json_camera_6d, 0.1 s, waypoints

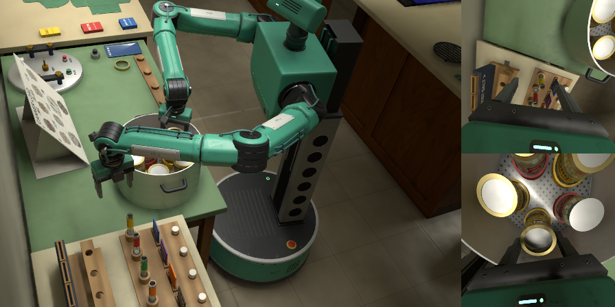R -207 -72 1765, -12 69 71, -98 -20 3, 72. L -345 103 1424, -12 69 72, 84 -31 44, 82. Base. Camera 1392, 12 -69 -71
{"right": {"position": [-0.207, -0.072, 1.765], "rotation": [-0.163, 0.696, -0.699, -0.980, -0.198, 0.031], "gripper": 0.072}, "left": {"position": [-0.345, 0.103, 1.424], "rotation": [-0.523, -0.656, 0.544, 0.844, -0.311, 0.436], "gripper": 0.082}, "base": [0.000, 0.000, 0.000]}

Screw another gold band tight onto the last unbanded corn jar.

{"right": {"position": [-0.209, -0.068, 1.770], "rotation": [-0.163, 0.695, -0.700, -0.980, -0.198, 0.031], "gripper": 0.063}, "left": {"position": [-0.345, 0.102, 1.425], "rotation": [-0.523, -0.656, 0.545, 0.844, -0.311, 0.437], "gripper": 0.082}, "base": [0.000, 0.000, 0.000]}
